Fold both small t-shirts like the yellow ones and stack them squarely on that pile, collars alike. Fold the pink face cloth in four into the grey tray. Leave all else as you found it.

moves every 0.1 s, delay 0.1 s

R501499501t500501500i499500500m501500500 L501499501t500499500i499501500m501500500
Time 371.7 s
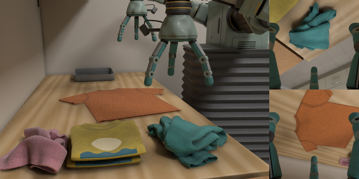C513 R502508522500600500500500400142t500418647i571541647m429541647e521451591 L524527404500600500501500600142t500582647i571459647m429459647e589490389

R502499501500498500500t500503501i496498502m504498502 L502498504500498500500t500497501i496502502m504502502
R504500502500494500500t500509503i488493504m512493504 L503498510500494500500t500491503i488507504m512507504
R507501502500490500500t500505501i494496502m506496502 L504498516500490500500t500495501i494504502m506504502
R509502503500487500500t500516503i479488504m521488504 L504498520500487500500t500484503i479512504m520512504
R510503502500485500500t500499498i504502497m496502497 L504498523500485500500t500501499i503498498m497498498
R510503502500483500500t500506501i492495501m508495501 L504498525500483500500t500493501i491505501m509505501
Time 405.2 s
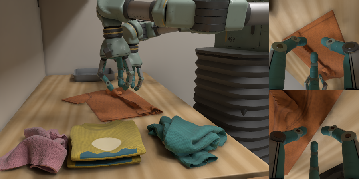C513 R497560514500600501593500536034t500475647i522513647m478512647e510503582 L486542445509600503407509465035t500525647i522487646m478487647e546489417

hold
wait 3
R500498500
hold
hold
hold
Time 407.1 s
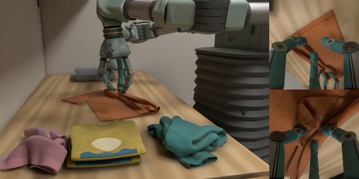C513 R480562508500600501593499536034t500475647i522513647m478512647e505505572 L486542445508600503407509465035t500525647i522487646m478487647e546488417

R477500489
R478500490
R479500491
R480499492
R482499493
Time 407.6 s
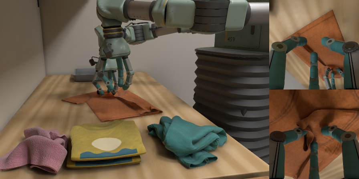C513 R471562504501600501593499536034t500475647i522513647m478512647e503506566 L486542445508600503407509465035t500525647i522487646m478487647e546488417

R489498494
R495498497
hold
hold
hold
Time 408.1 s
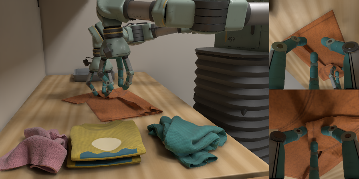C513 R465562502500600501593500536034t500475647i522513647m478512647e502506562 L486542445508600503407509465035t500525647i522487646m478487647e546488417

R498495499499501501500 L500501498500497501500
R495491499499502501500 L497504496500493502500
R491488498499504502500 L495507494500489502500
R489487498499504502500 L493507494499488502500t500499500i499501500m501501500
R487487497499504502500 L493508494499487502500i499500500m501500500
R485487497499504502500 L493509494499485503500m501500500
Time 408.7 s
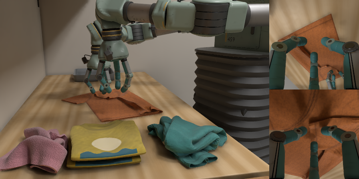C513 R463559502498600499595502533034t500475647i522513647m478512647e502504561 L484544444506600503411507456034t500525647i522487647m478487647e546490417

R483488497499505502500 L492511493499483503500m499500500
R481489496499506503500t500501500i499499500m501499500 L492511492499482504500m500501500
R479491495499506503500m501500500 L492512492499481504500
R477492494498506503500i499500500 L493513493499480504500i500501500
R476494495498506503500 L494513492499480504500e499507503
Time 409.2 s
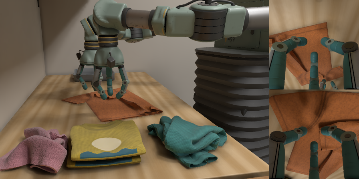C513 R455555500495600498597505525033t500475647i521512647m479512647e500502557 L480548441501600503424503436033t500524647i521487646m479488647e546494418

R475496494498506503500 L494513493499481504500e499507504
R475499494499506503500 L495512494499483503500m500499500e500506505
R475501493499506503500 L496512495500486503500
R476504493499506503500 L498511496500488502500
R477506493498505503500 L499510495500489502500
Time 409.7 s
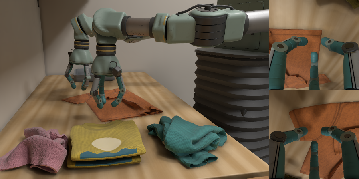C513 R443555498492600497598509517032t500476647i521512647m479512647e499502549 L476555439496600501443499418033t500524647i521488646m479488647e547497418

R479508494499504503500 L499509496500490502500
R481509495499504503500 L500508497499491502500
R482509495499504503500 L500507497499492502500
R485508495 L501506498499494501500e499500506
R490505497499502502500 L501504498500496501500
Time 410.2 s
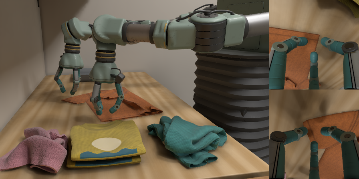C513 R433559496488599495599512510032t500476647i521512647m479512647e499503539 L475559437494600500456497410033t500524647i521488646m479488647e547500418

hold
R501499500500501501500
hold
hold
hold
hold
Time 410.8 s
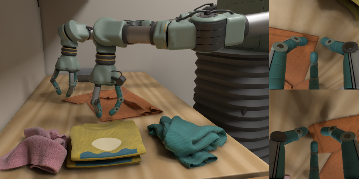C513 R430560495487599495599514508032t500476647i521512647m479512647e499502535 L474561437493600499459497409033t500524647i521488646m479488647e547500418

hold
R503497500 L503498500
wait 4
R503500499 L502501500
R502503499 L503503501
R502505499 L503505502
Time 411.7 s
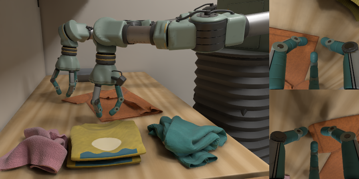C513 R430560495487599495599514508032t500476647i521512647m479512647e499502535 L474561437493600499459497409033t500524647i521488646m479488647e547500418

R502506500 L503506502
R502505500 L503506501
R502505500501499500500 L503506501500499500500
R501504500 L503504501
hold
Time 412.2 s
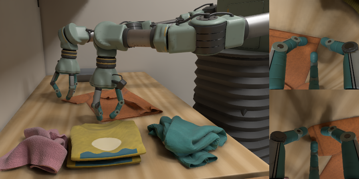C513 R430563495487599495599514508032t500476647i521512647m479512647e499504534 L474564437493600499459497409033t500524647i521488646m479488647e547502418

hold
hold
L503499500i500499500
R503499500 L502500500
L502502500
R503500499 L502502500
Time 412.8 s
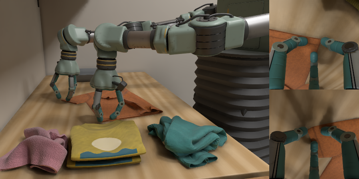C513 R430564495487599496599513509032t500476647i521512647m479512647e499504533 L475565438493600499460497408032t500524647i521488646m479488647e547502419

L502503500i500499501
R502501500i501500500
Rt500503500i498499500m502498500 Lt500497500i499500501m502502500
R503501500t500506498i493496497m507496497 L502502500t500494498i494503498m507505497
R504501500t500502500i499499500m502499500 L502502501t500498500i500500501m502501500
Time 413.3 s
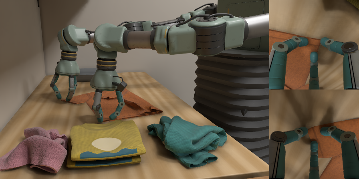C513 R430565495487599496599513509030t500477647i520511646m480512647e499504532 L475565438493600499460497408030t500523646i519489645m480488646e547502420

R505501500t500504499i496497499m505497498 L503501502t500496499i497501499m505502498
R505499501t500514494i485491492m516490491 L503500502t500486494i484509492m517510491
R506500501t500525486i472484480m529483479 L503501502t500475486i472515481m530517479
R506500500t500526483i469483475m531482475 L503501502t500474484i470517476m530518475
R506500500t500520487i476487480m525486480 L503500502t500480488i477513482m523514481
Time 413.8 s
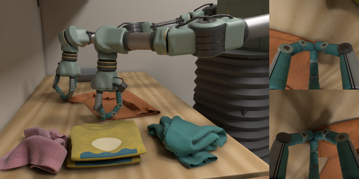C513 R431566495487599496599513509001t500490641i507503640m493504640e499505534 L475566439493600499460497408000t500510641i506496639m494496640e547503419

R505500500i476487481 L504500503
R505500501 L503501503i478514482
R505501501 L503502503t500479487i477514481m524514480
R505501501t500520487i475487480m525486479 L503502503i477515480m524514479
R505502500 L504502503
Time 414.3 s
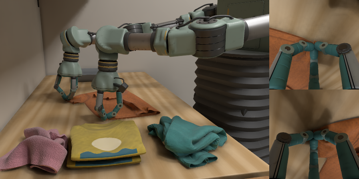C513 R432566495487599496599514509001t500490642i507503641m493503641e499506536 L475566440493600499460496408000t500509642i505496641m494496641e547504419

R505502500t500521487 L504502503m525515478
R505502500i475487479m526486479 L504502503
R505501500
Rm526486478 Lt500478486
R503502500t500522486
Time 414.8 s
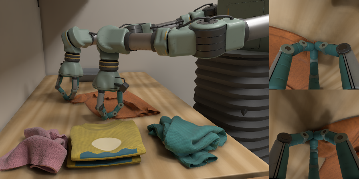C513 R433566495486599496599514509001t500490642i507502641m493503641e499506537 L476566441493600499460496408000t500509642i505496641m494496641e547504419

Li476515479
hold
Rm527486478
L502503501
Ri474487478
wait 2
R504495501m527485477 L503499500
R506488502 L504495500
R507479503 L504490499
R508472503t500522485i474486478 L504486499
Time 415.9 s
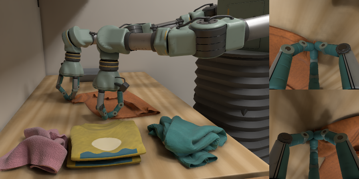C513 R434565495487599496599513509000t500491643i507503641m493503642e499506539 L476566441493600499460496408000t500509643i505496641m494496641e548504419

R508470502 L505484499t500478485m526515477
R508474502 L505485499
R506483501
R503490500
R502496500
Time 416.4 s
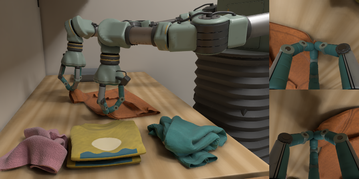C513 R436556496487599496599514509000t500491643i507503641m493503642e499502543 L477561441493600499460496408000t500509643i505495641m494496641e548501416

hold
L502498500
hold
hold
R505493501499500501500 L502496499500501501500
R507487503499499501500 L502494498499502501500
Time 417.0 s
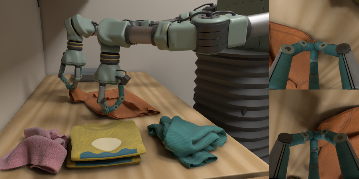C513 R436555496487599496599514509000t500491643i507503641m493503642e499502543 L477561441493600499460497408000t500509643i505495641m494496641e548501416

R510482505499499502500 L503493497498503502500
R512480505499498502500 L504492497498504502500
R514481506499498503500 L505493498498504503500
R515481506499498503500 L505493498498504503500
R516482507499498503500 L505493498498504503500
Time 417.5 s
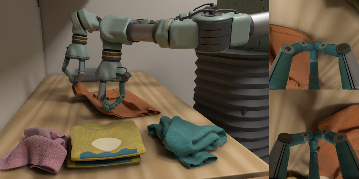C513 R440549498484598494598517511000t500491643i507503641m493503642e499500550 L478558440490599497456493411000t500509643i505495641m494496641e548500413

R518482508499498503500 L506493499498505503500
R521483509499497504500 L507493499497505503500
R523483510499496504500 L509493500497505504500
R527484511499496505500 L511493501496505505500
R530484512499495506500 L513493502497505506500
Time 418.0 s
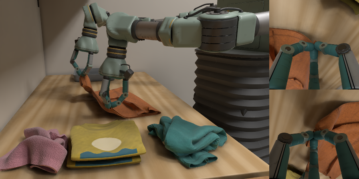C513 R448542501478597492596523514000t500491643i507503641m493503642e501498561 L480556439485599494450487414000t500509643i505495641m494496641e550499408

R533487514499495506500 L515495503496505507500e508499483
R535491515499495506500 L516496504496505507500e508495483
R537497515499495506500 L517498505496505507500e507495485
R539502516499496507500 L517499505496505507500e507496486
R540508516498496507500 L517501506496505507500e506497488
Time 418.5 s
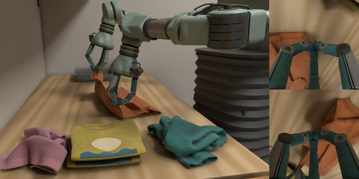C513 R461538507470595488592532521000t500491643i507502641m492503642e505497575 L485554441474596490446477419000t500509643i505495641m494496641e553498401

R540511516498497507500 L517503505496504507500e506498489
R537514515498497507500 L517504505496504507500e504497492
R534515514499497507500 L515503505496504507500e504497493
R530516512499497506500 L514504505496504506500e502496496
R527517510499497506500 L512504504496504505500e502495496
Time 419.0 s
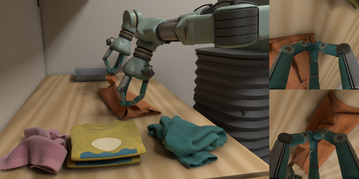C513 R476544513460590485587542524000t500491643i507502641m492503642e513501589 L491556443464592487444467424000t500509643i505495641m494496641e556496396

R522517508499497505500 L511505503497504504500e501497498
R520518507500497505500 L509505503497504504500e501496498
R517517506500497505500 L508505502497503503500e499496501
R516518506500498505500 L508506502497503503500e499496501
R514517505500498504500 L507506502497502503500e499497501
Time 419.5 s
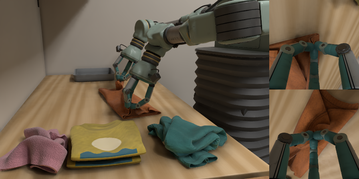C513 R485552516454587482583549527000t500491643i507502641m492503642e519504596 L495559444457589484442460429000t500509643i505495641m494497641e556494394

R512517504500498504500 L506506502498502503500e499495501
R510516504500498504500 L505505502498502502500e498496503
R509515503499498504500 L505504501498502502500e498496503
R507510502 L504503501e498498503
R504505501 L503501500499501501500
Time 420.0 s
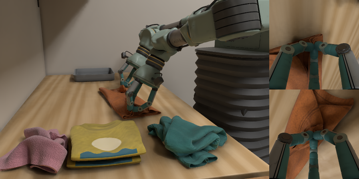C513 R489559518450584481579554529000t500491643i507502641m492503642e523508599 L497561445454587483442455432000t500509643i505495641m494497641e556492395

hold
hold
R501498499
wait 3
R500499499 L500499499
hold
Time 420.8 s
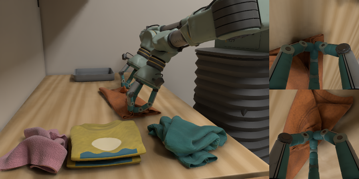C513 R489560518449584480579555529000t500491643i507502641m492503642e523509600 L497562445453587482441455433000t500509643i505495641m494497641e556491395

hold
hold
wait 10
R497493498501501499500 L500496499501499500500
R493488496501501498500 L498495498502499499500
R488482494501502497500 L496493497502498498500
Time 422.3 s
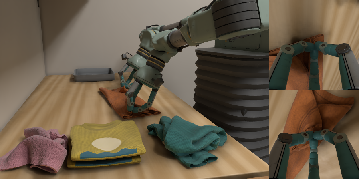C513 R488560518450584481579554529000t500491643i507502641m492503642e523509599 L496561445453587483442455432000t500509643i505495641m494497641e556491395

R486480494501502496500 L495493497503497497500
R484478493501502495500 L494492497503497497500
R482477492501503495500 L494491497503497497500
R480475490501503494500 L493490497503496497500
R478473490501503494500 L492490496504496496500
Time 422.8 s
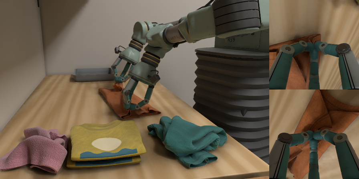C513 R481552515455588483583548527000t500491643i507502641m492503642e518506595 L494559444458589484443460428000t500509643i505495641m494497641e556490395

R476471488501503493500 L491490495504496495500
R473469488501504493500 L490490495504497494500
R472468487502504492500 L489490495504497494500
R471468487502504492500 L488490495504497494500
R473474487502504492500 L488491495504497494500
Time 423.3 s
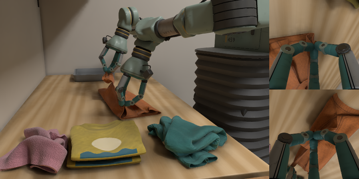C513 R470540511464592487589538523000t500491643i507502641m492503642e511500586 L489555442466593487444469423000t500509643i505495641m494497641e555489396

R474480488501503493500 L489494494503497494500
R477489489502502494500 L490497495503497495500
R479495490502501495500 L491499496503498495500
R482500491502501495500 L492501496503498495500
R484503492502501496500 L492502495503498496500
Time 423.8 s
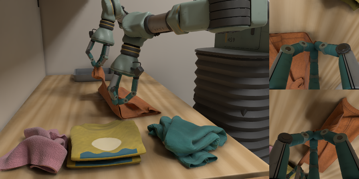C513 R460534506473596490594528521000t500491643i507502641m492503642e505495575 L484554441475596491445478420000t500509643i505495641m494497641e553488400

R486505494502500496500 L493503496502498496500
R489506494502500497500 L494504497502498497500
R494505496501500498500 L496502498501499498500
R498502498
hold
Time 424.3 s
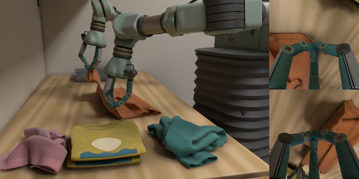C513 R454537504479597493595523521000t500491643i507502641m492503642e502495568 L481556439480598493446483418000t500509643i505495641m494497641e551490403

hold
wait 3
R499503498 L500501499
R497507498 L499504498
R495512496 L497507497
R494514496 L496509497
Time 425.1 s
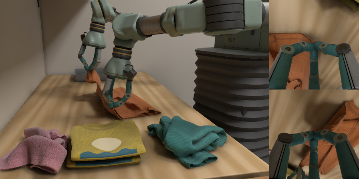C513 R454538504479597492595523521000t500491643i507502641m492503642e502496567 L481556439480598493445483418000t500509643i505495641m494497641e551490404

R494514496 L495509497
R495512497 L496507497
R497507498 L498504498
hold
hold
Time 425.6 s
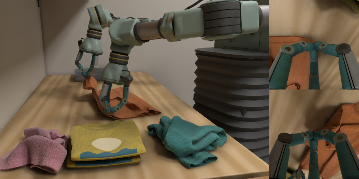C513 R451544503479597493595523521000t500491643i507502641m492503642e502500565 L479560438480598493445483418000t500509643i505495641m494497641e550493406

hold
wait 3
R505497501499500501500 L504498500500500501500
R510496503499500502500 L507497502499501502500
R514495505498500503500 L510496502498501503500
R515495506498500503500 L511496503498502503500
